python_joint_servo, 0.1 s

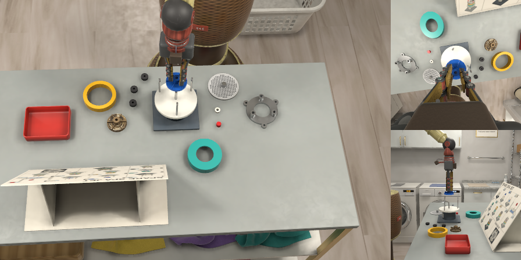R joints 4 8 30 92 1 50 -9, 578 -32 215, 0 1 -100, 8 -100 -1, 19. Torso joints 260. Base. Camera 1419 79 1522, -46 -2 -89, -14 99 5
arm.servo_j([0.064, 0.133, 0.519, 1.609, 0.013, 0.876, -0.157])
arm.gripper.move(0.019)
torso.move(0.260)
base.move(0.000, 0.000, 0.000)

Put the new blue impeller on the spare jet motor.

arm.servo_j([0.061, 0.155, 0.542, 1.613, 0.006, 0.828, -0.151])
arm.gripper.move(0.010)
